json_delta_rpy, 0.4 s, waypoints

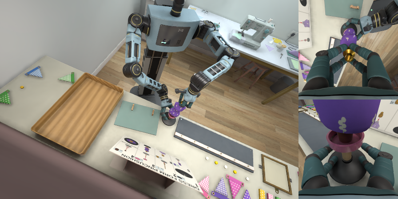R 513 12 44, 92 20 -34, 22 -98 2, 59, tips 19 -38 131, 19 38 131, -19 35 131, -19 -35 131. L 518 26 267, 0 0 -100, -97 23 0, 3, tips 20 10 129, 19 -9 129, -19 -8 128, -19 7 129. Base. Camera 865 -350 937, -49 21 -85, 14 98 16

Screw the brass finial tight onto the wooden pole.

{"right": {"position": {"x": 0.9, "y": -2.8, "z": -8.9}, "rotation": {"roll": 0.7, "pitch": 1.1, "yaw": -0.1}, "thumb": {"thumb_x": 0.0, "thumb_y": -0.1, "thumb_z": 0.0}, "index": {"index_x": 0.0, "index_y": 0.3, "index_z": 0.0}, "middle": {"middle_x": 0.0, "middle_y": 6.0, "middle_z": 1.1}, "ring": {"ring_x": 0.0, "ring_y": 7.0, "ring_z": -1.0}}, "left": {"position": {"x": 8.4, "y": 1.8, "z": -1.4}, "rotation": {"roll": 0.0, "pitch": 0.2, "yaw": -18.8}, "grip": 0.05, "thumb": {"thumb_x": -1.0, "thumb_y": 2.0, "thumb_z": 1.0}, "index": {"index_x": 0.0, "index_y": -1.0, "index_z": 1.0}, "middle": {"middle_x": 0.0, "middle_y": -3.0, "middle_z": 1.0}, "ring": {"ring_x": 0.0, "ring_y": 2.0, "ring_z": 1.0}}, "base": {"forward": -0.1, "left": -0.1, "turn_left": 0.0}}
